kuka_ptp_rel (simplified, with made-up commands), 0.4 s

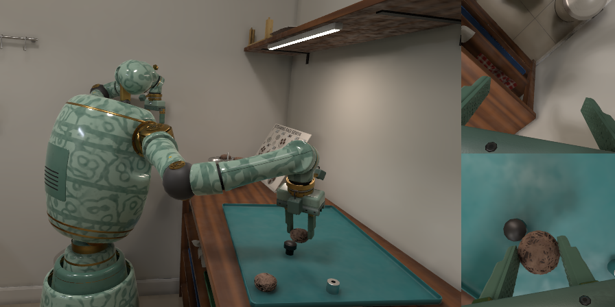R joints 124 121 -88 82 -132 119 -90, 233 -722 92, 24 3 -97, 18 -98 1, 46. L joints 143 57 -98 114 164 -129 105, 445 262 241, 0 0 -100, 0 100 0, 110. Torso joints 184. Base. Camera -511 -1144 450, 72 67 -19, 69 -72 6

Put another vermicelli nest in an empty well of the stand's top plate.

R: PTP_REL {A1 3.20, A2 1.66, A3 0.87, A4 21.24, A5 -1.48, A6 5.70, A7 15.50}
R: GRIP(42.7)
L: PTP_REL {A1 0.92, A2 -0.13, A3 -0.09, A4 -0.28, A5 0.88, A6 -0.55, A7 0.30}
SET_torso({t1 -4.0})
